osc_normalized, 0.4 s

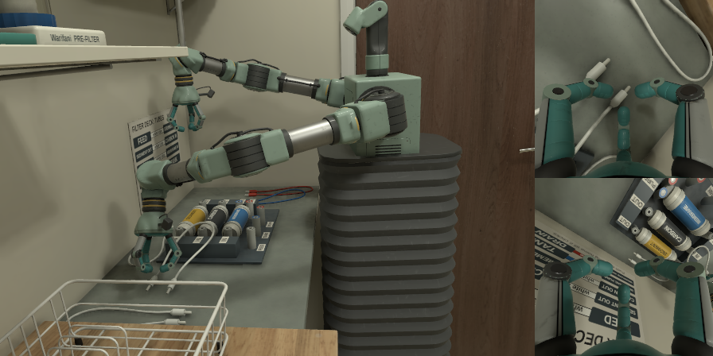R 625 -137 316, 0 0 -100, 0 100 0, 32, tips 0 -25 133, 21 12 133, -21 12 133. L 638 351 44, 1 42 -91, 36 84 39, 32, tips 0 24 132, 21 -12 133, -21 -12 133. Base. Camera 269 1345 552, 7 -96 -27, -100 -5 -6

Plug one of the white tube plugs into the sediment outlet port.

[0.000, 0.000, 0.000, 0.000, 0.000, 0.000, 0.54, 0.000, 0.000, 0.000, 0.000, 0.000, 0.000, 0.000, 0.000, 0.000, -0.008, 0.010, -0.005, 0.000, 0.000, 0.000, 0.55, 0.000, 0.000, 0.000, 0.000, 0.000, 0.000, 0.000, 0.000, 0.000, 0.000, 0.000, 0.000]
